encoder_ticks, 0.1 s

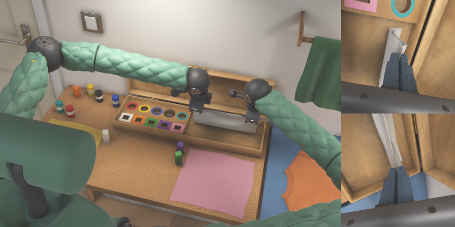R joints 90 63 -89 110 -108 75 -41, 812 -371 906, 40 0 -92, 92 -1 40, 2. L joints 101 11 -103 94 76 -76 -4, 812 -171 908, 39 0 -92, 92 0 39, 2. Torso joints 548. Base. Camera -289 -382 1882, 71 21 -67, 29 -96 0
3071,2762,1036,3296,824,2899,1586,2,3199,2176,882,3113,2916,1187,1998,2,548,0,0,2048

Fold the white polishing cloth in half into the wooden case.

3064,2769,1034,3308,830,2905,1590,0,3191,2178,881,3127,2916,1185,2009,0,548,0,0,2048
